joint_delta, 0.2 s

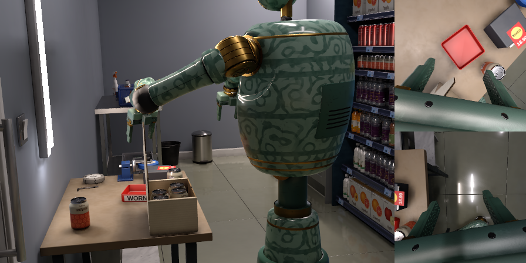R joints 73 41 -79 89 86 -98 101, 559 -261 1091, 32 -14 -94, -39 -92 1, 75. L joints 62 32 -64 80 81 -92 64, 585 210 1067, 34 -4 -94, -10 -100 1, 84. Torso joints 499. Base. Camera -954 1278 1417, 73 -66 -18, -67 -74 -4

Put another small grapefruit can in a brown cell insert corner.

R500500500501500500501500 L503493519390492543428500 B500500500
